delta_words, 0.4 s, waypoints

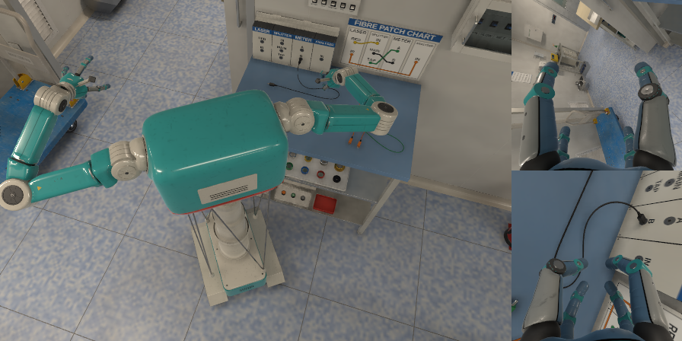R 324 1268 1196, -19 76 61, 58 -41 70, 38, tips 0 -26 123, 26 0 123, 0 26 123, -26 0 123. L -588 936 900, 11 47 88, 91 30 -27, 126, tips 0 73 123, 73 0 123, 0 -73 123, -73 0 123. Base. Camera 1364, -1 87 49, 100 1 0

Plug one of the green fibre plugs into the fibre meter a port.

R right 114 down 21 near 104 tipaway 4 ccw 26 tipright 2 open 1t500500500i500500500m500500500r500500500 L right 0 B500500500
